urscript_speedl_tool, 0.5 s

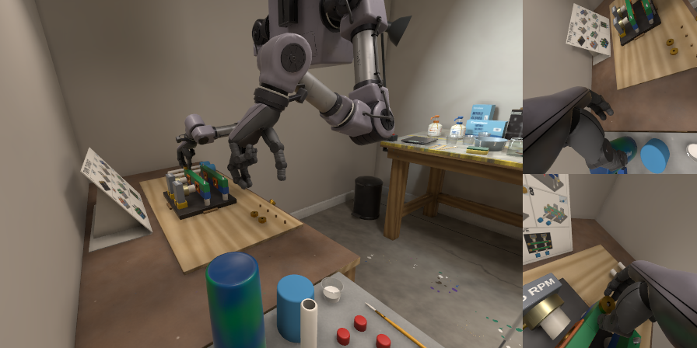R -368 326 1125, 1 100 0, -72 0 70, 31, tips 15 24 124, 23 71 126, 5 70 125, -12 42 56, -28 40 52. L -6 168 469, 17 93 -34, 87 -30 -39, 65, tips 15 -7 125, 24 -86 125, 5 -87 125, -11 -40 66, -27 -37 60. Base. Camera 466, -2 32 95, 100 5 0

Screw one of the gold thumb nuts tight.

speedl(in_tool([-0.002, -0.001, 0.001, 0.00, 0.00, -1.94]), a=5) # right
rq_move(170) # right
set_thumb([0.000, 0.000, 0.000]) # right
set_index([0.000, -0.002, -0.002]) # right
set_middle([0.000, 0.000, 0.000]) # right
set_ring([0.001, -0.001, 0.013]) # right
set_little([0.001, -0.002, 0.010]) # right
speedl(in_tool([0.000, 0.000, 0.000, 0.00, 0.00, 0.00]), a=5) # left
rq_move(83) # left
set_thumb([0.000, 0.000, 0.000]) # left
set_index([0.000, 0.000, 0.000]) # left
set_middle([0.000, 0.000, 0.000]) # left
set_ring([0.000, 0.000, 0.000]) # left
set_little([0.000, 0.000, 0.000]) # left
set_base([0.000, 0.000, 0.000])
